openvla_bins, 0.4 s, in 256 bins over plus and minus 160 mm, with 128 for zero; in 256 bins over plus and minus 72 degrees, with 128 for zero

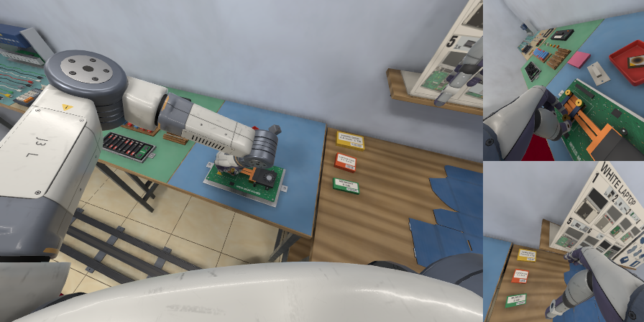R 416 -146 351, 0 59 81, 73 -55 40, 96, tips 15 -12 123, 21 106 124, 4 106 125, -13 107 122, -28 104 102. L -29 28 602, 0 59 81, 79 50 -36, 3, tips 15 -34 124, 16 -59 126, 7 -44 68, -10 -40 60, -21 -39 55. Base. Head -5 54. Camera 564, 0 -59 -81

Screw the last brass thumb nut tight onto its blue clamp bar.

128 128 128 128 128 128 255 128 128 128 128 128 128 128 128 128 128 128 128 128 128 128 128 128 128 128 181 202 1 128 128 128 128 128 128 128 128 125 128 128 127 127 128 126 128 128 128 128 128
